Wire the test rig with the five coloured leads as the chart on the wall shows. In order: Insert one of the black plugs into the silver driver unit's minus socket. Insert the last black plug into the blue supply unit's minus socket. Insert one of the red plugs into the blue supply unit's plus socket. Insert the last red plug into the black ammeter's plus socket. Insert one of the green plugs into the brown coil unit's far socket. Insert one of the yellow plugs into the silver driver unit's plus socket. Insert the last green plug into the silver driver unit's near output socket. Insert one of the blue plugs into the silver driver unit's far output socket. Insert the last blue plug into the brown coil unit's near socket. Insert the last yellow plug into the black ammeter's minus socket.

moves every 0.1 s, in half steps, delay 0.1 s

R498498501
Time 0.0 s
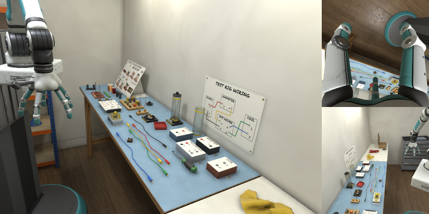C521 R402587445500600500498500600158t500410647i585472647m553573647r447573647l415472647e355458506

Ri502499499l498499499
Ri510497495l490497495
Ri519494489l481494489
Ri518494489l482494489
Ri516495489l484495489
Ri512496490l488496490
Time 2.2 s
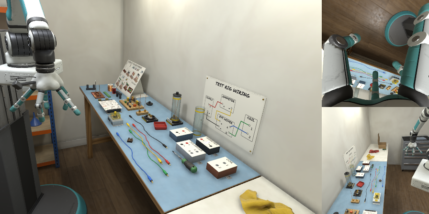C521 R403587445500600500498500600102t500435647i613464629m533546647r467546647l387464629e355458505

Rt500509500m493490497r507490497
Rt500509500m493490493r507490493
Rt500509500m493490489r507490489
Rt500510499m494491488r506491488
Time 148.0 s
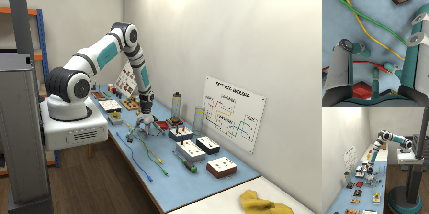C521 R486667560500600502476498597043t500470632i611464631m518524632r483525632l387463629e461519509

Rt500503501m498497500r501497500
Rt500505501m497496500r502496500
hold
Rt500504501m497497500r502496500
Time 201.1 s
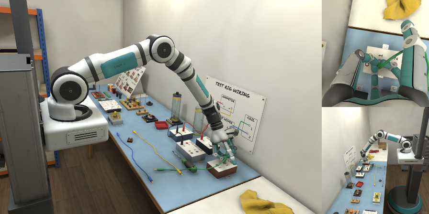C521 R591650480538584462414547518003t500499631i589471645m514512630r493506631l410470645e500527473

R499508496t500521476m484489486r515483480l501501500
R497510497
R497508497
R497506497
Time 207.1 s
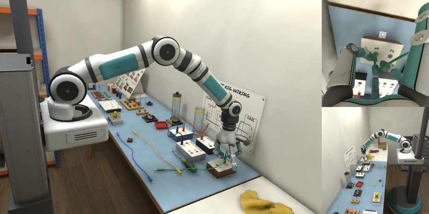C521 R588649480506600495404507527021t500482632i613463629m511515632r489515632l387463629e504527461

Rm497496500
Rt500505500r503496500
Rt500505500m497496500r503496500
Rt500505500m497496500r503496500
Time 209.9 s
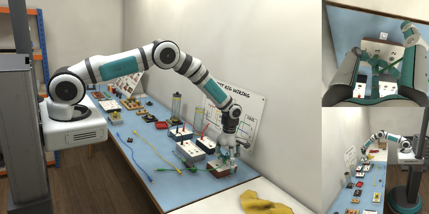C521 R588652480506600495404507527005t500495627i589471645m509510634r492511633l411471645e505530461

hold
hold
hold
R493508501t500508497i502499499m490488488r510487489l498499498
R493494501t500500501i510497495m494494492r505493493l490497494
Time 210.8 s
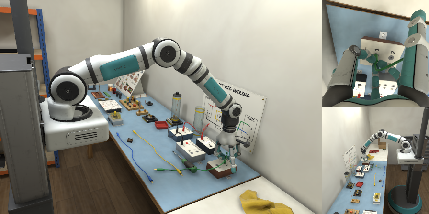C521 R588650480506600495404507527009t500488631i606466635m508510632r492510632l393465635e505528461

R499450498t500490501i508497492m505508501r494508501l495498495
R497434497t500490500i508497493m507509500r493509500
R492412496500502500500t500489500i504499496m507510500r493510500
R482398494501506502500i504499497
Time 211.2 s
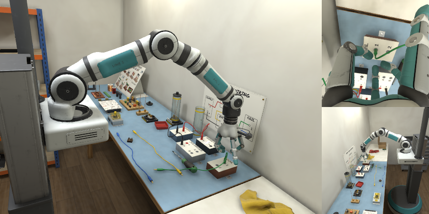C521 R587638480506600495404507527030t500476633i611464631m513518632r486518632l388463629e502521460

R456402495501512502500i501500499
R430422494501516502500
R405454496504520502500
R391482494505522503500i501500499
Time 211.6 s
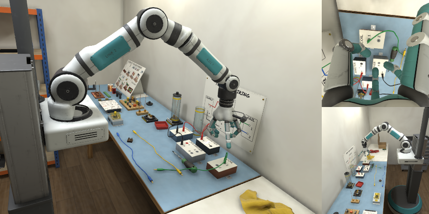C521 R576619479505600496407507537043t500470633i612464630m517524632r483524632l388463629e491504458

R386500494504524505500i502499498
R385508497504526505500
R387516498504524505500
R389520499504522505500i501500499
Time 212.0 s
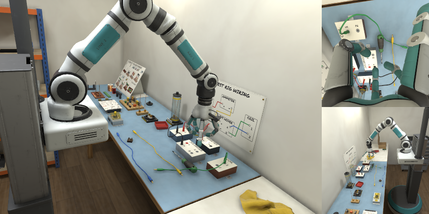C521 R551620478502600498416503554044t500470633i612463630m518524632r482524632l388463629e478491456

R389522499504520505500
R392522499503516503500
R416518500501510502500
R446510498501504502500i502499498
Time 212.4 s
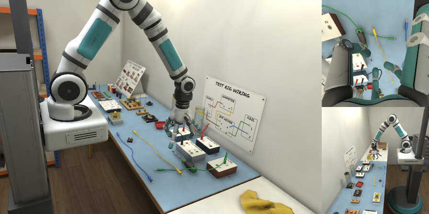C521 R527625478501600500424500565044t500470633i611464631m518524632r482524632l388463629e467483455

R475506498
hold
Ri501500499
hold
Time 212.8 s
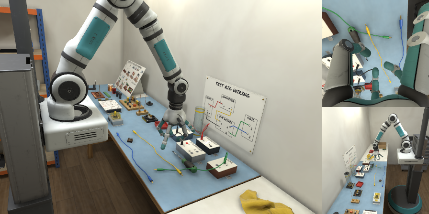C521 R522626478500600501425500566044t500470633i613463629m518524632r482524632l388463629e465482455

R499498496500504500500t500503500m499499500r501499500
R504502486500518500500t500506500m497496500r503496500
R509510477500536500500t500506500
R511514470502552499500t500505500m497496500r503496500
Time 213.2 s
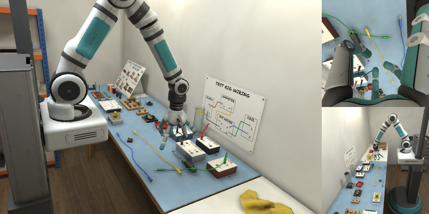C521 R523627477500600501432500573038t500474633i611464631m516522633r484523633l388463629e465482455

R511514470502562499500t500501500m499498500r501498500
R510516471502568499500t500502499i501499499m499498499r501498499l501500501
R508518475502568499500t500501500i502499498m499499500r501499500l499500500
R508518478502568499500t500501499i501499498m499499499r501499499
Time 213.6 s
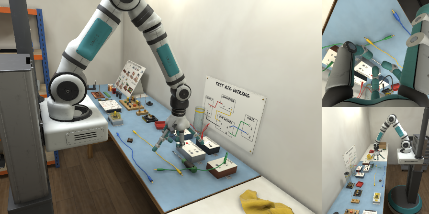C521 R526630471501600502474499596031t500477632i611464631m514519632r486520632l388463629e469484453

R507518481502568499500t500503498i499500501m497497498r502497498l503501503
R509520482502568499500t500499500i501500499m500500501r500500501l501500500
R507520484502568499500t500502499i501500499m499498499r501498499l502501502
R506522485504568499500t500505498i499501501m498497498r502497498l505502504
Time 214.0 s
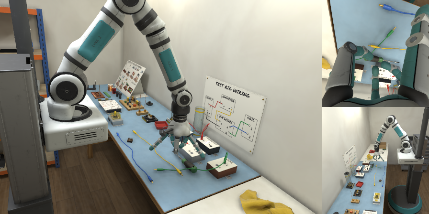C521 R528635467503600502526498597028t500478631i610464631m513518632r487518632l389464631e473486452

R504524486504568499500t500499501i502499498m500500501r500500501l498500499
R504528489503568500500t500501500i502499498m499498500r501498500l501500501
R505532491503568500500t500497502i504499496m501502502r499501502l496499497
R506540492504566499500i503499497
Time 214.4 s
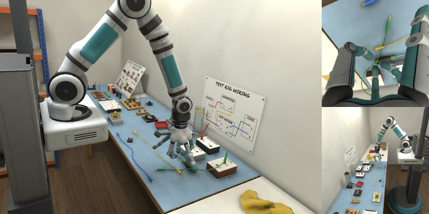C521 R529641464504600503571495570025t500480631i610464632m512516632r488517632l389464631e477489451

R506548495504558499500i503499497l497499497
R503548497502534499500t500499501i504499496
R503540500
R500522500i503499497
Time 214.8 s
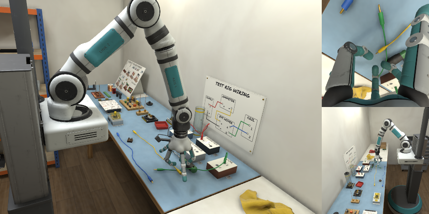C521 R531652464505600503590494542027t500478632i611464631m513518632r487517632l389464631e485496452

hold
hold
hold
hold
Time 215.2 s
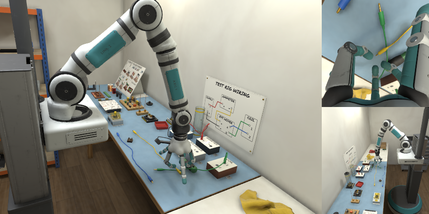C521 R531653464505600503590494543027t500478633i611464630m513518632r487517632l389464631e487498453

R500498500
R498498501
hold
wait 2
R507512505500502500500
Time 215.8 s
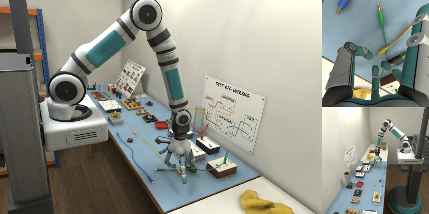C521 R531653464506600503590494543027t500478633i611464630m513518632r487517632l389464631e487498453

R513526510500504500500
R513536510500506500500
R509540508500506500500
R504538505500504500500
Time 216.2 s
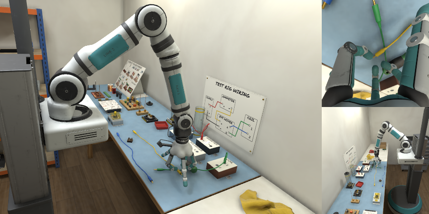C521 R533660466505600502592494540027t500478633i612464630m513518632r487517632l389464631e491502455

R501532502
R499522498
R499514498
R499506498
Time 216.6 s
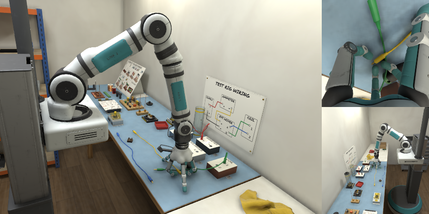C521 R534666467505600502592494539027t500478633i611464630m513518632r487517632l389464631e495508456

R499502498
hold
R499498498500502500500t500504500i501499499m498497500r502497500
Rt500505500m498496500r503496500
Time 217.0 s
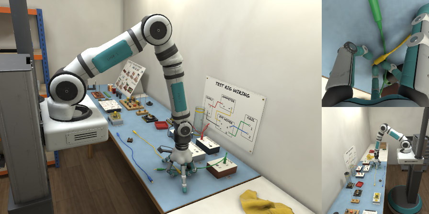C521 R534667467505600502592494538027t500478633i611464630m513518632r487517632l389464631e495509457

Rt500505500m498496500
Rt500505500i501500499m497496500r503496500
Rt500505500m497496500r503496500
Rt500505500m497496500r503496500
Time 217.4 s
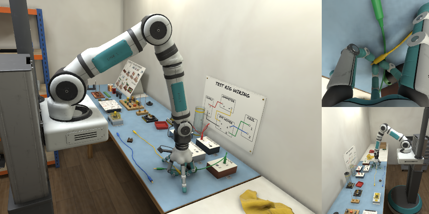C521 R534667467505600502592494538016t500485633i612463630m510514633r490513633l389464631e495509457

Rt500505500m497496500r503496500
Rt500505500m497496500r503496500
Rt500500499m500500499r502498500
R499500498t500503498m498497498r502497498l499500499
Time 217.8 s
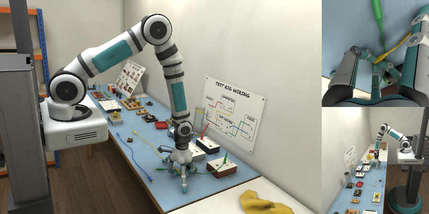C521 R534667467505600502592494538008t500489634i611464631m508511634r493510634l389464631e495509457

Rt500506496i499501501m496494496r504495496l502500502
Rt500509495i495502504m495493495r504494495l505502505
R499496498t500508495i493502506l507502506
R499492498i493502505l508503506
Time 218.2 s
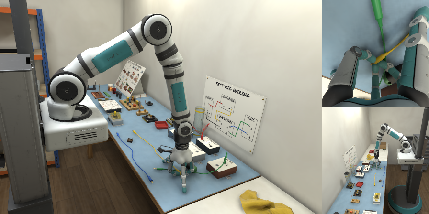C521 R534667467505600502592494538007t500490633i608465634m507511634r493509633l391465633e495509457

R499488498i494502504l507502505
R496486498
R495484497i494502504l506502504
R493482495i493502504l506502504
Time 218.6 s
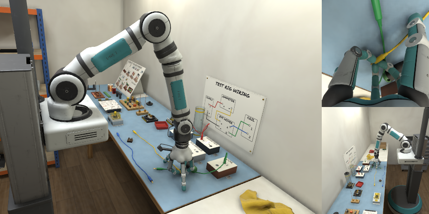C521 R533664467505600502592494538007t500490633i601468639m507511634r493509633l399467639e494507456

R493484495
Ri495502503l504501502
Ri495502502
R499498498i495501502l502501501
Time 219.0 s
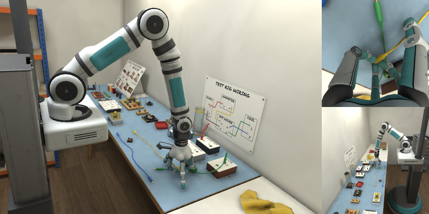C521 R533662466505600502592494538007t500490633i594470643m507511634r493509633l405469643e492505456

Rl503501501
R496494493500498500500
R490486482498494501500l503501501
R483482470498490504500i499501501l503501501
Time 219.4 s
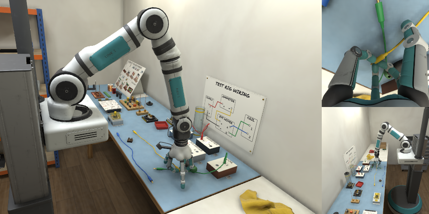C521 R532661465505600502592495539007t500490633i590470645m507511634r493509633l408470644e492504455

R477484457497484505500
R473492449497482505500
R472502448495480507500
R474516454495480507500
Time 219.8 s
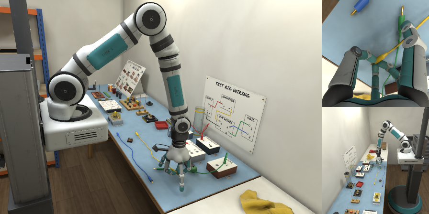C521 R527659456501600500587499550007t500490633i589471645m507511634r493509633l411471645e490501450

R482532466498484507500
R489534481498490504500
R495524491
R499512498t500504498m498497498r502497498
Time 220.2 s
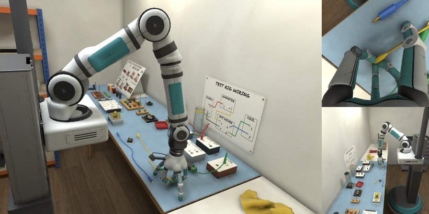C521 R524665449497600498581503559007t500490633i590472645m507511634r493509633l411471645e494505447

R497510500t500500501m500499500r500499500
Rt500499500m500501500r500501500
Rm500501499r499501499
Rt500499498m501501499r499501499
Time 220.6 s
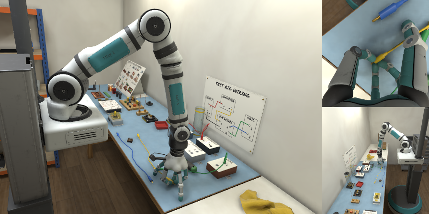C521 R524665449496600497581504558009t500488634i591471645m508512634r493510634l410470644e495506447

Rt500499499i500500501r499501500l499500500
Rt500494499i501499499m503504499r497505500l497500499
Rt500492500i510497494m504505500r496506500l486496493
Ri513496492m503504500l488497493
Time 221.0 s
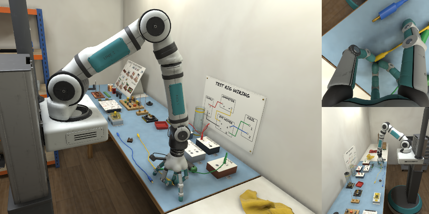C521 R524665449496600498581504559015t500485633i592470644m510514633r491512633l408470643e495506447

Rt500497500i521493485m502501500l482495487
Ri517494486l485496487
Rl487496488
R499490498t500497500i502499498m501502500r498503500l496498496
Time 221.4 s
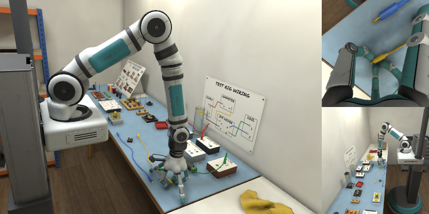C521 R524667449497600498581504559024t500480633i612463630m512516633r488516633l388464630e495507447

R499478498t500494500m503505500r496505500
R499476498t500491500m505508500r494508500l502500502
hold
Rt500495500
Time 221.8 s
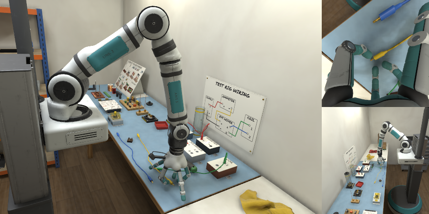C521 R524663449498600498581503559037t500473633i613463629m515521633r484521633l387463628e493504447

R500498500
hold
R497488500
R496472501
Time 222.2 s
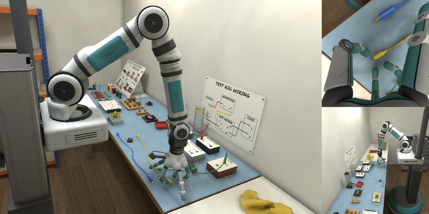C521 R524663449497600498581503558044t500470633i613463629m517524633r482524633l387463629e493504447

R494464502500514500500
R490470503501538502500
R488478505503554503500
R487486506500558503500
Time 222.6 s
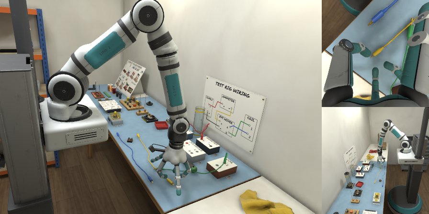C521 R522656450496600499591504542044t500470633i613463629m517524633r482524633l387463629e489499447

R485490507500558503500
R485492507501558504500
R484494506501558504500
R482498507500558503500
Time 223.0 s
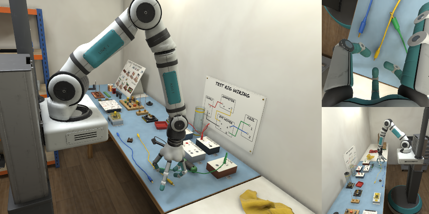C521 R519654452494600501600506498044t500470633i613463629m517524633r482524633l387463629e487497447

R482498510500550503500
R485498507500536503500
R490498503500520503500
hold
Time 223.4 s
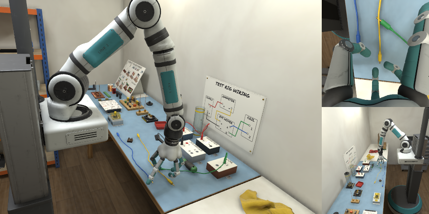C521 R516654454492600503593508465044t500470633i613463629m517524633r482524633l387463629e486496447

hold
hold
R498514501500504500500
R500530503500508500500
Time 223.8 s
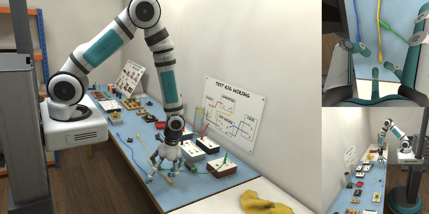C521 R516654454492600503593509463044t500470633i613463629m517524633r482524633l387463629e486496447

R503540503500512500500
R501542502500514500500
R498536501500510497500
R499528498500506497500
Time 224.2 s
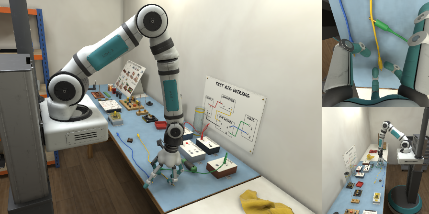C521 R516664455492600504589509455044t500470633i613463629m517524633r482524633l387463629e492503448

R499522498500502500500
R499516498
R497508500
Rt500505500m498498501r502498501
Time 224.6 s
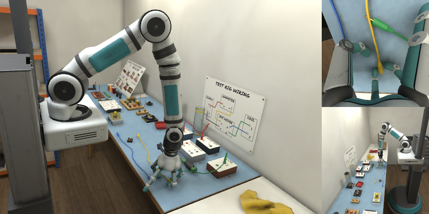C521 R516667455493600504588508454042t500470633i613463629m517523631r482523631l387463629e495506449

Rt500506500m498497501r503498501
Rt500506500r503498501
Rt500505499m498497501r503498501
Rt500505500m498498502r503498502
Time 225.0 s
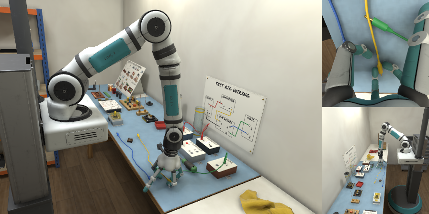C521 R517667455493600503588508454034t500476633i613463629m515520631r484521631l387463629e495506449

Rt500504500m498498502r502498502
Rt500504500m498498501r502498501
Rt500504500m499500501r502497501
Rt500504500m501502501r503497501
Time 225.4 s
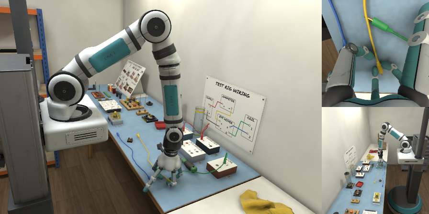C521 R517667455493600504588508454026t500481633i613463629m513518631r486518631l387463629e495506449

Rt500505500
Rt500505500r503498501
Rt500505500r502498502
Rt500505500r502498502
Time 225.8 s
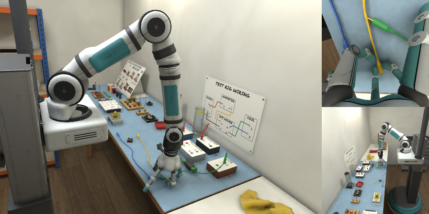C521 R516667455493600504588508454020t500487633i613463629m514518631r488515631l387463629e495507449

Rt500505500r502498502
Rt500505500r503498501
Rt500505500r503497501
Rt500504500
